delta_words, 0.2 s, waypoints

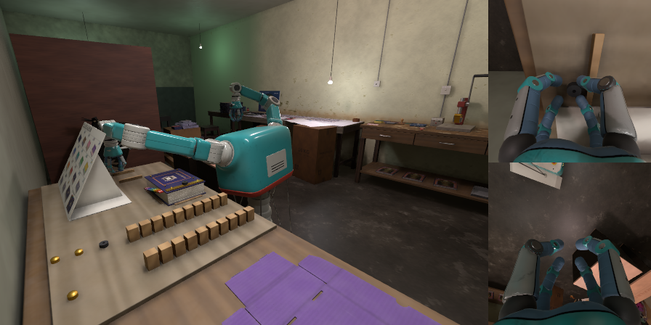R -57 206 1658, 1 100 0, -43 1 90, 28, tips 0 -21 123, 21 0 123, 0 21 124, -21 0 123. L -646 380 1106, 1 100 1, 100 -1 -6, 33, tips 0 23 123, 23 0 123, 0 -23 123, -23 0 124. Base. Camera 410, 0 30 95, 100 1 0

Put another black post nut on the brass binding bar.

R open 1t500500500i500500500m500499500r500500500 L down 3 close 4t500497500i497500500m500503500r503500500 B500500500
